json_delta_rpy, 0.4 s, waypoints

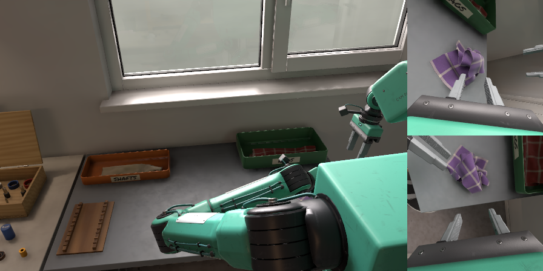R 559 -201 152, -1 18 -98, 100 -5 -2, 59. L 503 -47 80, 51 -62 -60, -16 -75 64, 41. Base. Camera -316 417 829, 85 -10 -52, -14 -99 -4

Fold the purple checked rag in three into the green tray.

{"right": {"position": {"x": 0.0, "y": 0.0, "z": 0.2}}, "left": {"position": {"x": 25.7, "y": -34.9, "z": -29.2}, "rotation": {"roll": 0.1, "pitch": 0.0, "yaw": 0.0}}, "base": {"forward": 0.0, "left": -0.2, "turn_left": 0.0}}
